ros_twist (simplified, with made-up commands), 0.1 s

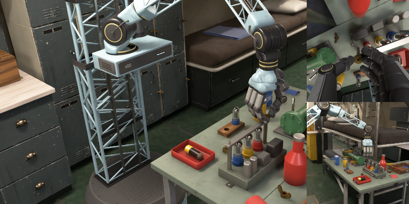R 854 43 167, 1 1 -100, -41 -91 -1, 21, tips 0 -22 175, 30 18 177, 0 23 178, -30 18 177. Camera 1500 -961 826, -70 55 -45, 65 76 -9

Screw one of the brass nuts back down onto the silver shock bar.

twist: {linear: {x: 0.002, y: 0.011, z: 0.000}, angular: {x: -0.01, y: -0.01, z: -1.71}}
gripper: {position: 0.006}
thumb: {thumb_x: 0.000, thumb_y: 0.000, thumb_z: 0.000}
index: {index_x: 0.000, index_y: 0.000, index_z: 0.000}
middle: {middle_x: 0.000, middle_y: 0.000, middle_z: 0.000}
ring: {ring_x: 0.000, ring_y: 0.000, ring_z: 0.000}
